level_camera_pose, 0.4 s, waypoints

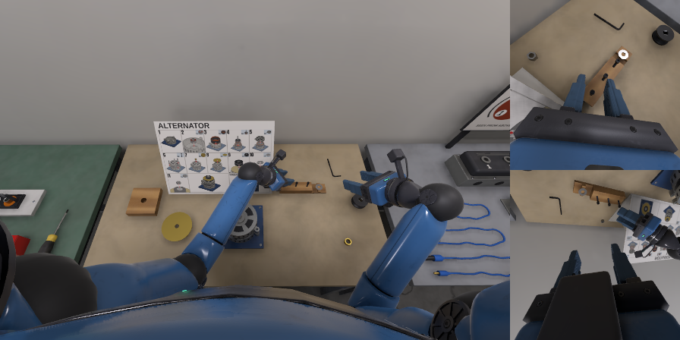R 295 582 333, -33 71 63, -89 0 -47, 54. L 121 757 444, 61 71 36, 51 0 -86, 34. Base. Camera 848, 0 84 54, 100 0 0
R574646333467571563411500453054 L530689361561571536551500414034 B500500500

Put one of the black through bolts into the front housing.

L531695361560571536551500414034
